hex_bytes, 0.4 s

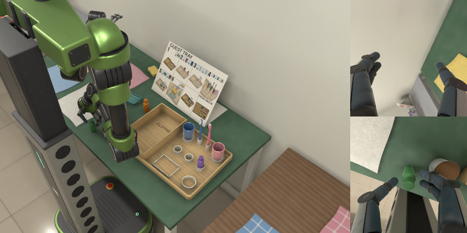R -419 1242 1154, 0 100 0, 96 0 -27, 44, tips 0 -31 146, 12 30 147, -12 31 147. L -346 1076 1772, 38 40 83, -28 91 -31, 118, tips 0 68 146, 12 -67 147, -12 -67 147. Base. Camera 1312, 0 72 69, 100 0 0

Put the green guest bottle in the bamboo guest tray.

7F87FB831800800800A16800800800800810802800800800800800800800800800106800800800800800800800800800800800800
